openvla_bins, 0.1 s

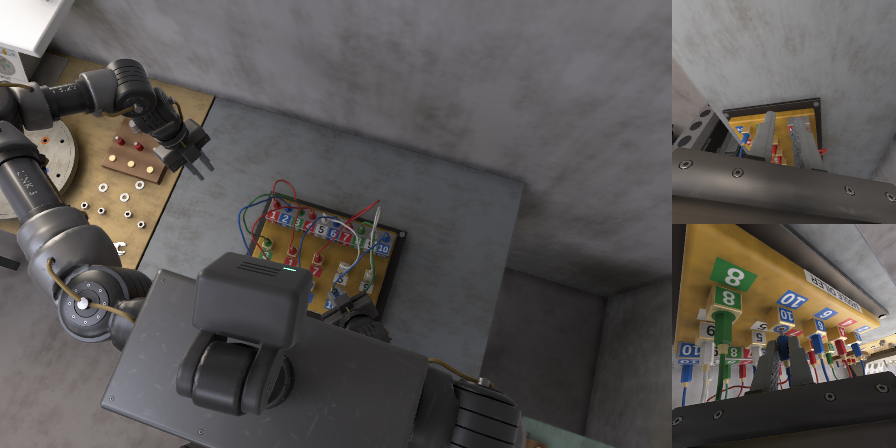R 1 166 1151, -30 -34 89, -87 48 -11, 13. L -311 -126 1145, 27 48 83, 68 -70 19, 21. Base. Camera 1238, -4 -30 -95

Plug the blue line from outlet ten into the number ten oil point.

128 129 131 128 128 128 0 128 128 128 128 128 128 49 128 128 128
